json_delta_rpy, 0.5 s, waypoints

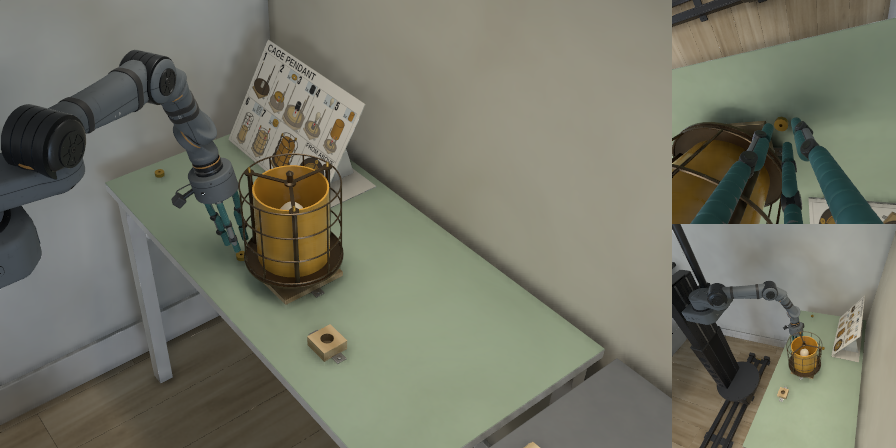R 621 129 51, 14 -18 -97, -53 82 -23, 34. Base. Camera -99 -1232 1333, 46 62 -63, 80 -60 -1

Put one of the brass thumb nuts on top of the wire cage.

{"arm": {"position": {"x": 2.4, "y": -9.0, "z": -27.8}, "grip": 0.23}, "base": {"forward": 0.0, "left": -0.2, "turn_left": 0.0}}
